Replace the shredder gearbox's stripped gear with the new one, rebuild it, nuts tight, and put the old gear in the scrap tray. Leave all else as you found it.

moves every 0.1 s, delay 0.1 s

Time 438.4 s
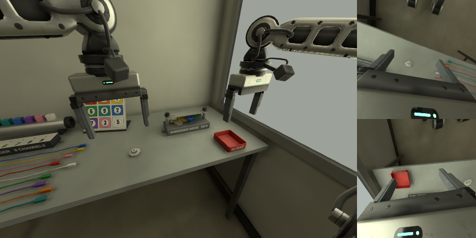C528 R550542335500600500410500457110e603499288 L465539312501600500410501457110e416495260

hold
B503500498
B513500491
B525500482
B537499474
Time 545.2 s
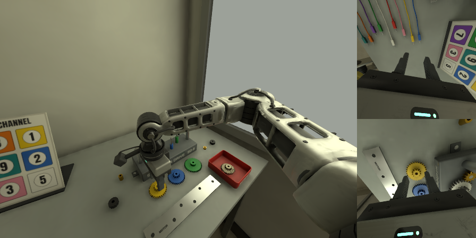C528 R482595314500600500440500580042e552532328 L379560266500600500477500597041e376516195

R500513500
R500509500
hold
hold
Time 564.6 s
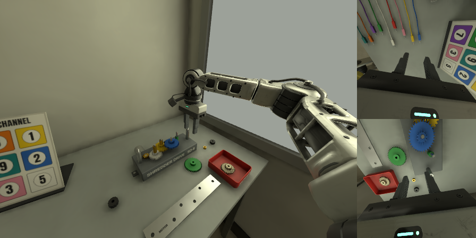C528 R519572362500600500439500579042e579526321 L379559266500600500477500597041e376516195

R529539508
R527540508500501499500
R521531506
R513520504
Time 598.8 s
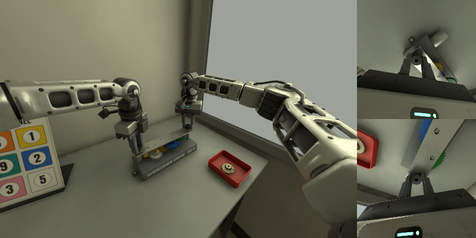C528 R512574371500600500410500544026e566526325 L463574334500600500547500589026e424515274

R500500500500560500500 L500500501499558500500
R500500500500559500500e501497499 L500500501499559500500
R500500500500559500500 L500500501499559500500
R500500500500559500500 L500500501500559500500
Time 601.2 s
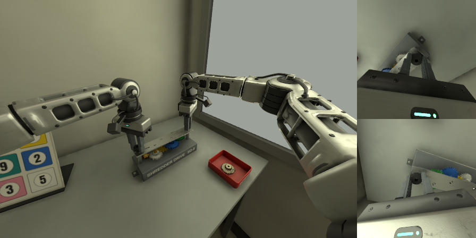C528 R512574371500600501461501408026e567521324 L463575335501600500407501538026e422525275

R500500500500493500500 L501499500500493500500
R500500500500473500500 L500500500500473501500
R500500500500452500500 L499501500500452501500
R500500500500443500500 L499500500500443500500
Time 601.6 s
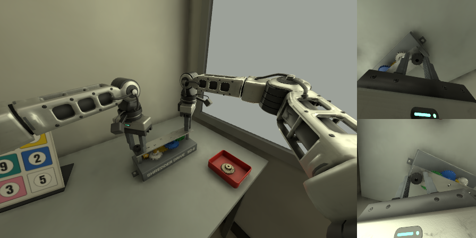C528 R511574371500600501489501401036e567522324 L463575335500600500401500510037e422525275

R500500500500441500500 L500500500500442500500e501493499
R500500500500441500500 L500500500500441500500
R501500500500441500500 L500500500501441500500
R500500500500441500500 L500500500501442500500
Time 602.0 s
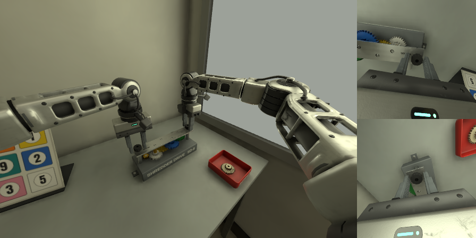C528 R511574371499600500570501428036e567523325 L463574335500600500429500430037e422522275

R500501500500441500500 L500500500500442500500
R500501500500440500500e499498500 L500500500500441500500
R500500500500440500500 L500500500501441500500
R499499500500441500500 L500500500501442500500
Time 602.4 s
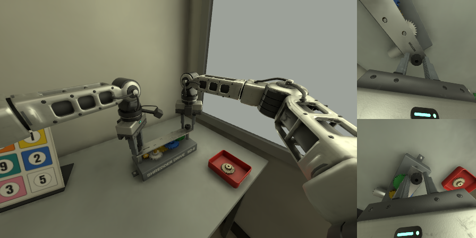C528 R512574371500600500600500509036e567523325 L463574335500600500509500400037e422521275

R500500500500441500500 L500500500501442500500
R500500500500441500500 L500500500500441500500
R500500500500441500500 L500500500500441499500
R500500500500441501500 L500500500501441500500
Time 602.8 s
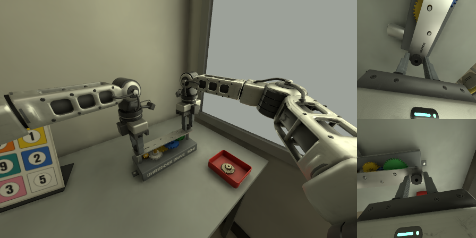C528 R511574371500600499564500577036e566525325 L463574335499600500576500435037e423520275

R500500500500441501500 L500500500501441500500
R501500500500441500500 L500500500500442500500
R500500500500441500500 L499500500500442500500e503492499
R500500500500440500500 L500500500500441500500
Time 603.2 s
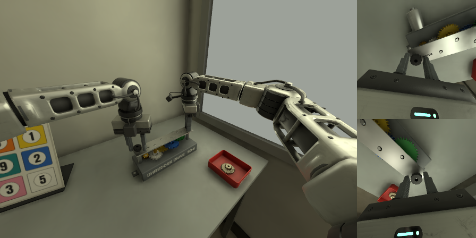C528 R512574371500600500470500595036e567526325 L463575335500600500596500528037e424517274

R500500500500440500500e499497500 L501500500501441500500
R500500500500441500500 L500500500501442500500
R500500500500441500500 L500500500500442500500
R500500500500441500500 L500500500500441500500
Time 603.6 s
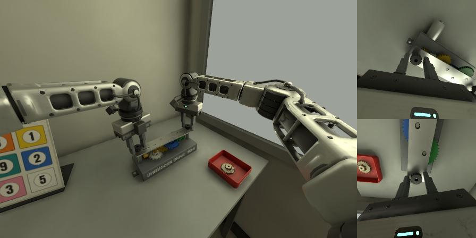C528 R512574371500600500407500536036e567526325 L463575335500600500540500592037e425515274

R500500500500441500500 L500499500500441500500
R500500500500441500500 L500500499500442500500
R500500500500445500500 L500500500501446500500
R500500500500465500500 L500500500501466500500
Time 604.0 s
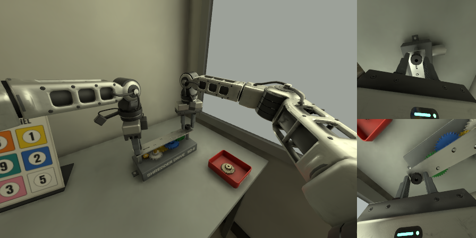C528 R511574371500600500413500451036e567527325 L463575335500600499455500589037e426512273

R500500500 L500500500500487500500
hold
hold
R500500500500502500464 L500500500500503500464
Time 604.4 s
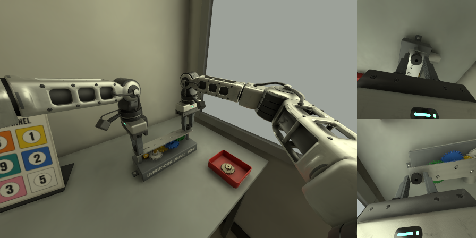C528 R512574371500600500425500434036e567527325 L463574335500600500437500578037e426511273

R500500500500507500500 L500500500500508500500
R500500500500527500500 L500500500500527500500
R500500500500548500500 L500500500499547500500
R500500500500557500500e499496500 L500500500499556500500
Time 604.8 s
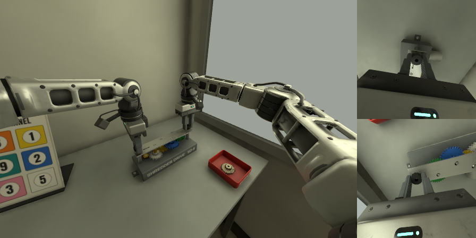C528 R512574371500600500409500458026e567527325 L463574335500600500462500593026e425513274

R500500500500559500500 L499500500500558500500
R500500500500559500500 L499500500500559500500
R500500500500559500500 L499500501499559500500
R500500500500560500500 L500500501499559500500
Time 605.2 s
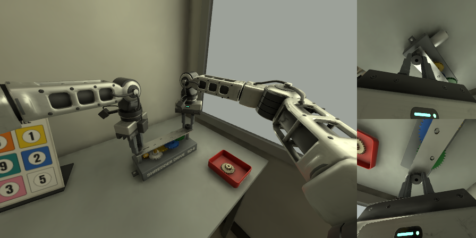C528 R512574371500600500410500544026e566526325 L463574334500600500547500588026e424516274

R500500500500560500500 L500500501499559500500
R500500500500559500500e500497500 L500500501499558500500
R500500500500559500500 L500500502500558500500
R500500500500559500500 L500500502500559501500
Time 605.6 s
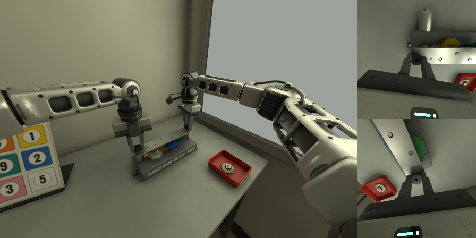C528 R512575371500600500478500598026e567526325 L463575334500600500598500520026e423518274

R500500500500559500500 L500500502500559501500
R500500500500559500500e499495500 L501500502500559500500
R500500500500560500500 L501500502500559500500
R499500500500560500500 L501500502500559500500
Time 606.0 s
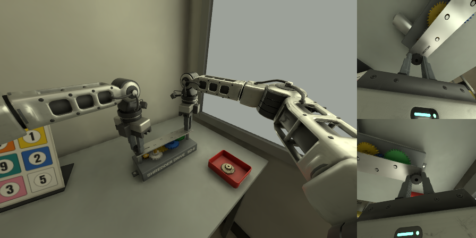C528 R512575371500600500562500579026e567524325 L463575334500600500578500437026e422521275

R500500500500559500500 L501500502500559500500
R500500500500559500500 L502500501500559500500
R500500501500559500500 L502500501500559500500
R500500501500559500500 L502500501500559500500
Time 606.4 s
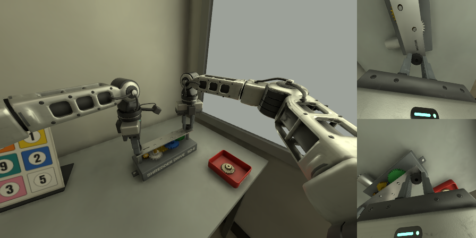C528 R512575371500600500599500512026e567524325 L463575334500600500511500401026e422522275

R500500501500559500500e500496499 L502500501500559500500
R500500501500560500500 L502500500500559500500
R500500501500560500500 L502500500500559500500
R500500501500559500500 L502500500500559501500
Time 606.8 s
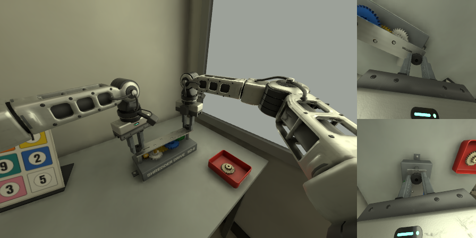C528 R512575371500600500563500423026e567523325 L463575335501600500423501436026e422524275

R500500501500559500500 L502500500500559501500
R500500501500560500500e499495499 L501500500499559501500
R500500500500556500500 L501500500499555501500
R500500500500534500500 L501500500499534501500
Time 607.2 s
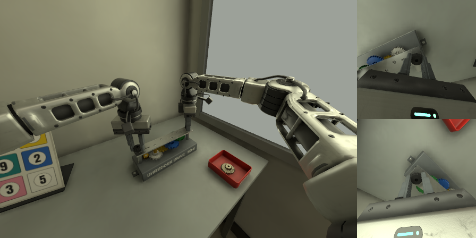C528 R512575371500600500480500402026e567521324 L463575335501600500402501519026e422525275

R500500500500512500500 L501500500500512501500
hold
L500500500500500500500
hold
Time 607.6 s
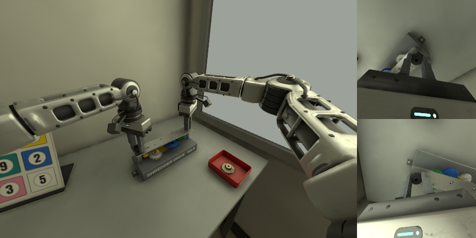C528 R512575371500600500461500408026e567521324 L463575335501600500408501538026e422525275

R500500500500500500510 L500500500500499500511
R500500500500498500500 L500500500500498500500
R500500500500493500500 L500500500500493500500
R500500500500473500500 L500500500500473500500
R500500500500452500500 L500500500500453500500e501494500
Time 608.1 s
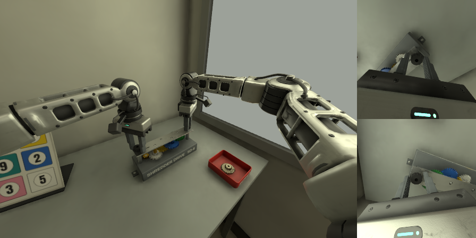C528 R511575371500600500470500405036e567522324 L463575335501600500404501529037e422525275

R500500500500443500500 L500500500500444500500
R500500500500441500500 L500499500500442500500
R500500500500441500500 L500500500501441500500
R501500500500441500500 L500500500501441500500
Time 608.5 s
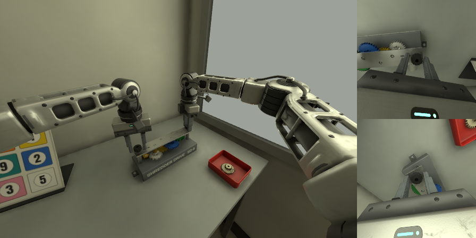C528 R511575371500600500552500415036e567523325 L463575335500600500415500448037e422523275

R500500500500441500500 L500500500500441500500
R500501500500441500500e500500500 L500500500500441500500
R500500500500441500500 L500500500500441500500
R500499500500440500500 L500500500501441500500
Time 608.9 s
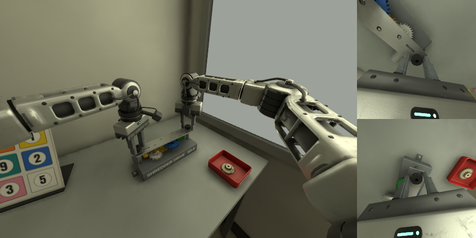C528 R512575371500600500599500486036e567524325 L463575335500600500487500401037e422522275

R500500500500440500500 L500500500501442500500
R500500500500441500500 L500500500501442499500
R500500500500441500500 L500500500500441499500
R500500500500441500500 L500500499500441500500e502493499
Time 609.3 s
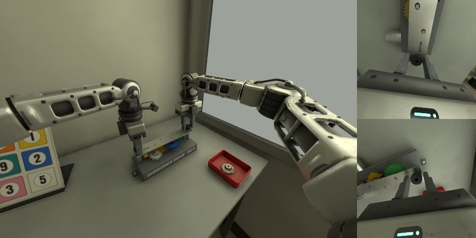C528 R512575371500600500573500569036e567525325 L463575335500600501568500427037e422521275

R500501500500441500500 L500500500500441500500
R500500500500441500500e501499499 L500500500501441500500
R500500500500441500500 L500500500500442500500
R500499500500441500500 L500500500500442500500
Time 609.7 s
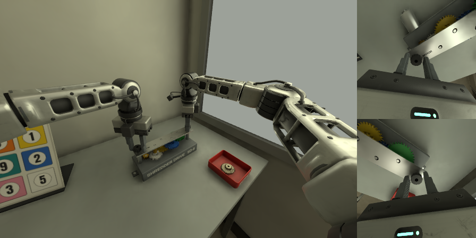C528 R512575371500600500492500600036e567525325 L463575335500600500600500507037e423518274

R500500500499441500500 L500500500500441500500
R500500500499440500500 L500500500500441500500
R500500500500440500500 L500500500501441500500
R500500500500441500500 L500500500501441500500
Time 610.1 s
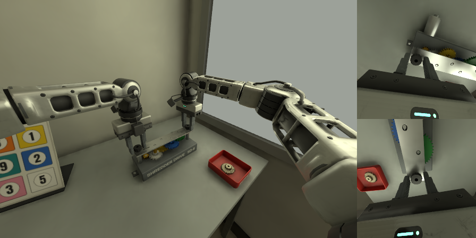C528 R512575371501600500417501556036e566527325 L463575335500600500558500581037e424516274

R500500500500441500500e500499500 L500500500500442500500e504491498
R500501500500441500500 L500500500500442500500
R500500500500441500500 L500499500500441500500
R500500500500445500500 L500500499500445500500
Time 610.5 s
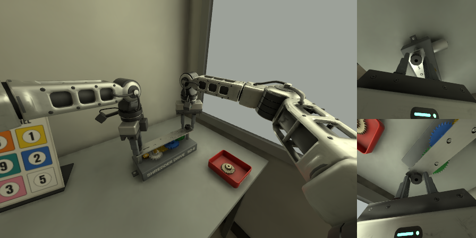C528 R512575371500600500402501482036e567527325 L463575335500600500485500599037e425513274

R500500500500465500500 L500500500500466500500
L500500500500488500500
hold
hold
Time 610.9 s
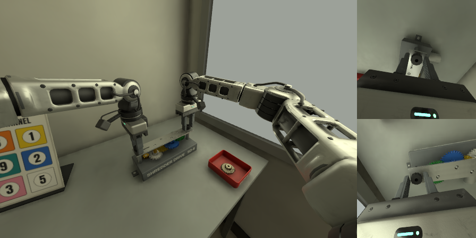C528 R512575371500600500425501434036e567527325 L463575335500600500437500578037e426511273

R500500500500502500464 L500500500500502500464
R500500500500507500500 L500500500500507500500
R500500500500527500500 L500500500500527500500
R500500500500548500500 L500500500500548500500
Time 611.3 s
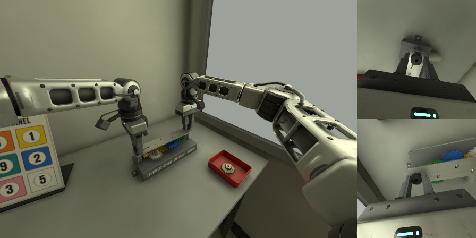C528 R512575371500600500418501442026e567527325 L463574335500600500445500583037e426512273

R500500500500557500500e499496500 L500501500499557500500
R500500500500559500500 L500500500500558500500
R500500500500559500500 L500500500500558500500
R500500500500559500500 L500500501499559500500
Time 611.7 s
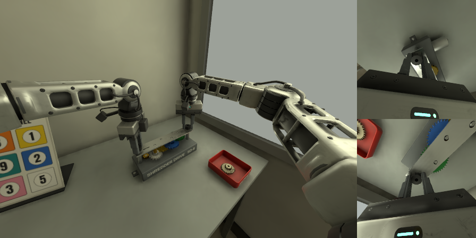C528 R512575371501600500403501523026e567526325 L463575334500600500526500597026e424515274

R500500500500560500500 L500500501499559500500
R500500500500560500500 L500500501500558500500
R500500500500559500500e501496499 L500500501500558500500
R500500500500559500500 L500500501500559500500
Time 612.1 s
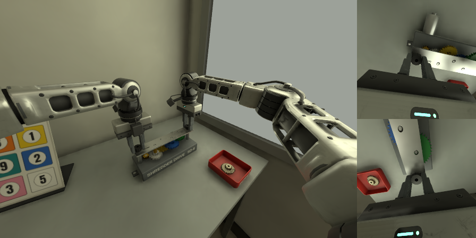C528 R512575371500600500457500590026e567526325 L463575334500600500591500542026e423518274

R500500500500559500500 L500500501500559501500
R500500500500559500500 L501500501499559501500
R500500500500559500500 L501500501499559501500
R500500500500559500500 L501500502500559500500
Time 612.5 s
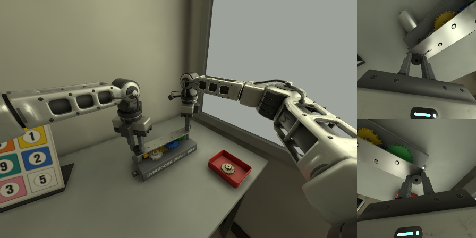C528 R512575371500600500543500590026e567525325 L463575334500600500590500456026e423520275

R500500500500559500500 L501500501500559500500
R500500500500560500500e501496499 L501500501500559500500
R500500500500560500500 L501500501500558500500
R500500500500559500500 L501500501500558500500
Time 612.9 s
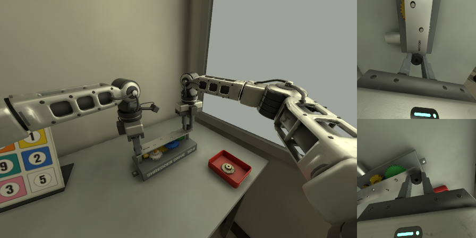C528 R512575371499600500597501523026e567524325 L463575334500600500523500403026e422522275

R500500500500559500500 L502500501500559500500
R500500500500559500500 L502500501499559500500
R500500500500559500500e500495499 L502500501499559500500
R500500500500559500500 L501500500499559500500
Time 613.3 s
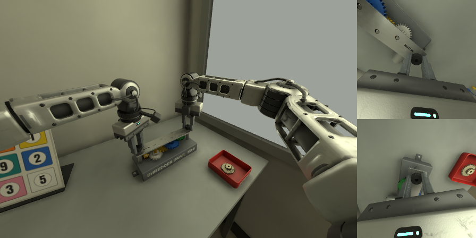C528 R512575371500600500579501439026e567523325 L463575335500600500439501420026e422524275

R500500500500560500500 L501500500500559500500
R500500500500560500500 L501500500499559500500
R500500500500559500500 L501500500499559501500
R500500500500555500500 L501500500500555501500
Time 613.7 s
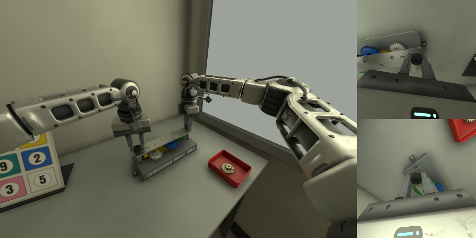C528 R512575371500600501513501401026e567523324 L463575335501600500401501486026e422525275

R500500500500535500500 L501500500500534501500
L501500500500512501500
hold
hold
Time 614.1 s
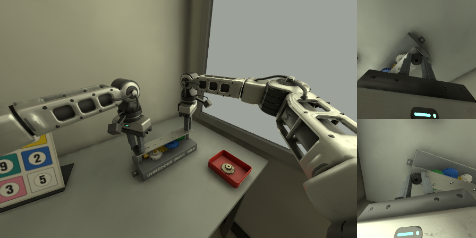C528 R512575371500600501461501408026e567522324 L463575335501600500407501537026e422526275

R500500500500498500510 L501500500500498500510
R500500500500493500500 L501500500500493500500
R500500500500476500500 L500500500500473501500
R500500500500457500500e500499500 L499500500500452501500
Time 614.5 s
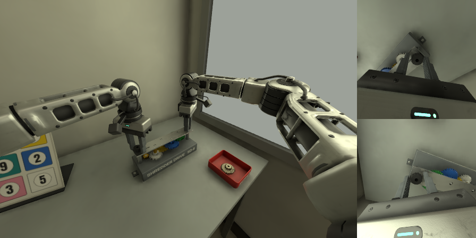C528 R511575371500600501470501405036e567523324 L463575335501600500404501528036e422525276

R500500501500448500500 L500500500500443500500
R500500501500446500500 L500500500501442500500e500493499
R500500500500446500500 L499500500501441500500
R500500500500447500500 L499499500500441500500
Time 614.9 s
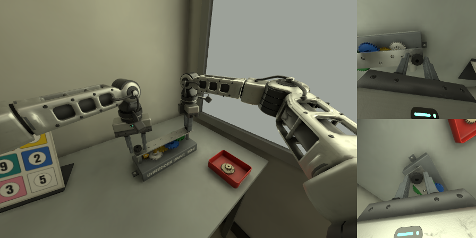C528 R511575371500600500545500411036e567523325 L463575335500600501415500447036e422523275

R500500500500447500500 L500500500500442499500
R500500500500446500500 L500500500501442500500
R500500499500446500500 L500500500500441500500
R500500500500447500500e501499499 L500500500500441500500
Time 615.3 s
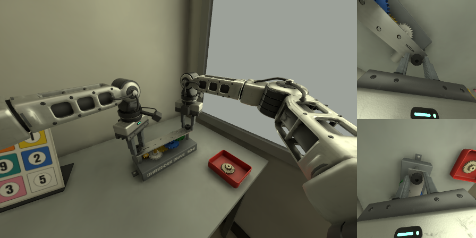C528 R511575371499600500596500471036e567525325 L463575335500600500487500401036e422522275

R500500500500447500500 L500500500501441500500
R500500500500446500500 L500500500501441500500
R500500500500446500500 L500500500500442500500
R500500500500450500500 L501500500500446500500
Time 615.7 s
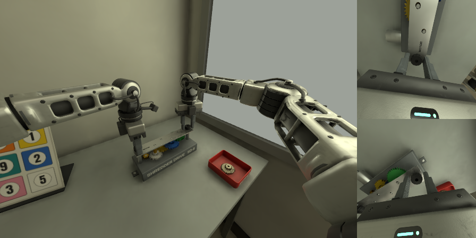C528 R511575371500600500587500549036e567525325 L463575335500600500569500427036e423520275

R500500500500469500500 L500500500501466500500
R500500500500489500500 L500500500501488500500
L500500500500498500500
L500500500
